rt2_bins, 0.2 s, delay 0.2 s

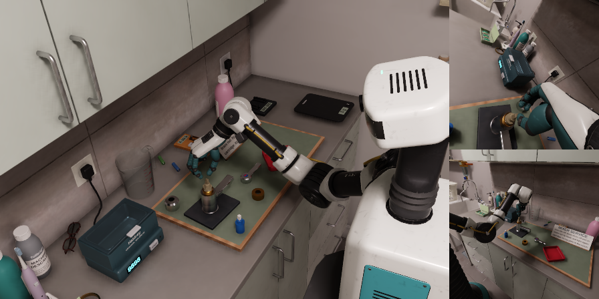R 569 -325 175, 5 5 -100, 75 66 7, 12, tips 16 37 122, 23 64 124, 6 64 124, -10 40 64, -21 39 58. Base. Camera -9 564 1022, 40 -71 -59, -89 -45 -7

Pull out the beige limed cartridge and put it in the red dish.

0 128 128 124 128 128 128 174 128 128 128 128 128 128 128 128 128 128 128 128 128 128 128 128 128 128
